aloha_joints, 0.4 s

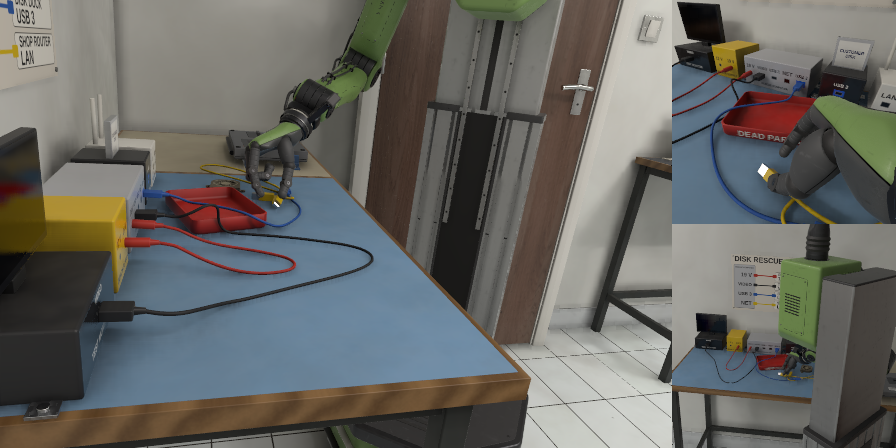R joints -25 24 109 -35 69, 406 -269 28, 39 35 -85, 77 -64 9, 14, tips 15 26 125, 15 66 126, 6 43 74, -10 40 66. Torso joints 772. Base. Camera 1132 177 268, -87 -37 -33, -42 90 10
[-0.435, 0.413, 1.904, -0.602, 1.206, 0.14, 0.015, 0.026, 0.125, 0.015, 0.066, 0.126, 0.006, 0.043, 0.074, -0.010, 0.040, 0.066, 0.772, 0.000, 0.000, 0.000]

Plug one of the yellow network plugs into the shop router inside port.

[-0.443, 0.417, 1.930, -0.662, 1.334, 0.14, 0.015, 0.027, 0.125, 0.015, 0.067, 0.126, 0.006, 0.043, 0.074, -0.010, 0.040, 0.066, 0.772, 0.000, 0.000, 0.000]
